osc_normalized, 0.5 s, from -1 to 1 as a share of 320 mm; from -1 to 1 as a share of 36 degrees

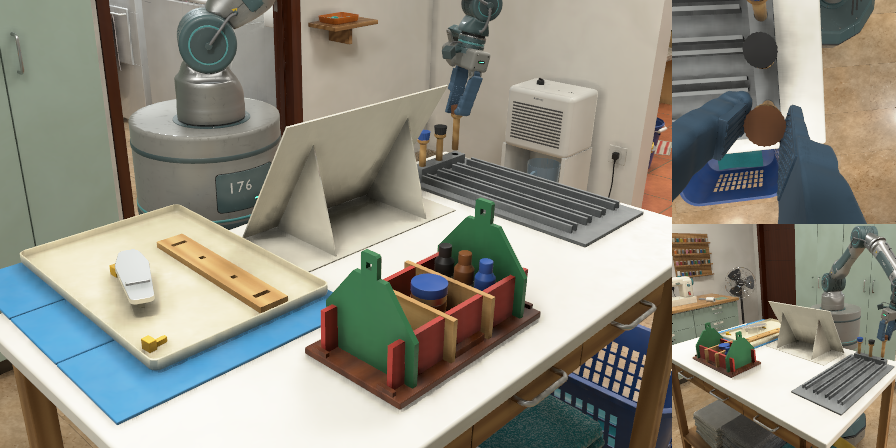R 298 511 1002, -7 -22 -97, -96 28 0, 28. Base. Camera 1523 -845 1513, -71 57 -41, 63 78 -1

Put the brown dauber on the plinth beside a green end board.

[0.145, -0.106, 0.279, 0.002, 0.004, 0.023, 1.00, 0.000, 0.000, 0.000]
